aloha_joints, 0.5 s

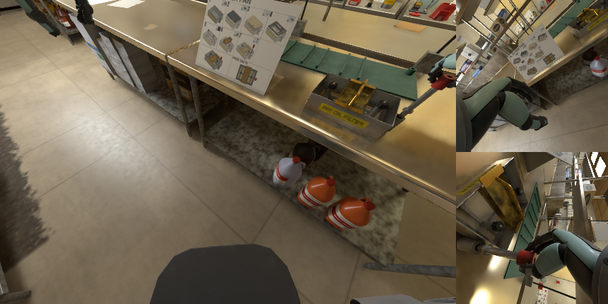R joints 3 102 18 88 93 -58 -9, 529 -617 1064, 24 -61 -76, 94 34 2, 19, tips 13 22 105, 21 55 106, 5 54 105. L joints 120 84 -63 104 136 -101 60, 483 212 1208, 0 0 -100, -91 41 0, 40, tips 13 -13 105, 20 -66 105, 5 -65 105. Torso joints 182. Base. Camera 179 -7 1287, 56 -5 -83, -6 -100 1
[2.095, 1.464, -1.105, 1.813, 2.373, -1.759, 1.055, 0.49, 0.013, -0.013, 0.105, 0.020, -0.066, 0.105, 0.005, -0.065, 0.105, 0.054, 1.780, 0.308, 1.528, 1.622, -1.019, -0.151, 0.24, 0.013, 0.022, 0.105, 0.021, 0.055, 0.106, 0.005, 0.054, 0.105, 0.182, 0.000, 0.000, 0.000]

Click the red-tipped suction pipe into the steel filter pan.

[2.094, 1.465, -1.105, 1.813, 2.373, -1.759, 1.055, 0.50, 0.013, -0.013, 0.104, 0.020, -0.066, 0.105, 0.005, -0.065, 0.105, 0.044, 1.763, 0.305, 1.541, 1.595, -1.005, -0.143, 0.05, 0.015, 0.039, 0.100, 0.019, 0.043, 0.102, 0.006, 0.048, 0.103, 0.182, 0.000, 0.000, 0.000]
